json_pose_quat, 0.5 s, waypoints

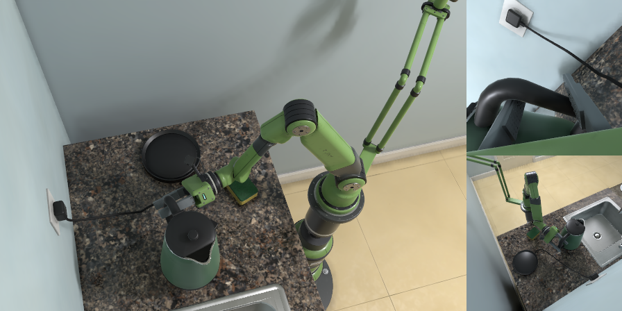R 381 365 175, 52 85 -9, 58 -42 -70, 58. Camera 33 771 1377, 19 -47 -86, -87 -49 7
{"arm": {"position": [0.381, 0.365, 0.175], "rotation": [0.529, -0.732, -0.091, -0.419], "gripper": 0.058}}

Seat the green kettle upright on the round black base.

{"arm": {"position": [0.430, 0.274, 0.250], "rotation": [0.491, -0.741, 0.003, -0.458], "gripper": 0.052}}
